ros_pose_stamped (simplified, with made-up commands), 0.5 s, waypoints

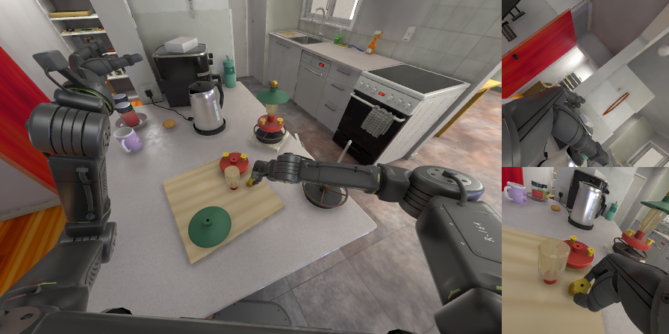R 521 12 999, -4 35 -93, 98 21 4, 6, tips 13 25 104, 13 50 106, 6 37 55, -8 36 49, -18 35 44. L 517 286 1396, 91 -37 17, -36 -93 -12, 81, tips 13 10 103, 18 -89 104, 3 -89 105, -11 -90 102, -24 -88 86. Base. Camera 140 -2 1485, 67 4 -74, 6 -100 0
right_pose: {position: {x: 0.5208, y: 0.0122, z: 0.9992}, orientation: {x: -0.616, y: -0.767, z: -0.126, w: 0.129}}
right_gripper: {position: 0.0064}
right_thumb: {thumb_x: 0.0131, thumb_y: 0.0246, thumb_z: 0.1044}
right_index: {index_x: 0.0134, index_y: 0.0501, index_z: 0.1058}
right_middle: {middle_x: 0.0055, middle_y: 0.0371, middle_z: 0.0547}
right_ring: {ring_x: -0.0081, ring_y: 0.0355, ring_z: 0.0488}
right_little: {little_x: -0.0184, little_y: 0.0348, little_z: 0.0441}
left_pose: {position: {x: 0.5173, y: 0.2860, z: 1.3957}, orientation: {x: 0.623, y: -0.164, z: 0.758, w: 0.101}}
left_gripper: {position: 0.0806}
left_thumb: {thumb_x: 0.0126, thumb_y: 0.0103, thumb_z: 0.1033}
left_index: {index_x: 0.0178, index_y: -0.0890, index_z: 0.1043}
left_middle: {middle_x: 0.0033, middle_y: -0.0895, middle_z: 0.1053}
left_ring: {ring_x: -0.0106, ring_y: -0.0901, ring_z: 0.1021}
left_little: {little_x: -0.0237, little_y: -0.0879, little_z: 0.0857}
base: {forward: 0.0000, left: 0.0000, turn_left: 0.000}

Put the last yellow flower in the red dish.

right_pose: {position: {x: 0.5866, y: 0.0699, z: 1.0145}, orientation: {x: -0.445, y: -0.877, z: -0.097, w: 0.152}}
right_gripper: {position: 0.0000}
right_thumb: {thumb_x: 0.0142, thumb_y: 0.0352, thumb_z: 0.1019}
right_index: {index_x: 0.0150, index_y: 0.0401, index_z: 0.1024}
right_middle: {middle_x: 0.0055, middle_y: 0.0373, middle_z: 0.0542}
right_ring: {ring_x: -0.0082, ring_y: 0.0358, ring_z: 0.0485}
right_little: {little_x: -0.0177, little_y: 0.0349, little_z: 0.0438}
left_pose: {position: {x: 0.5175, y: 0.2862, z: 1.3955}, orientation: {x: 0.623, y: -0.164, z: 0.758, w: 0.101}}
base: {forward: -0.0001, left: -0.0002, turn_left: 0.000}
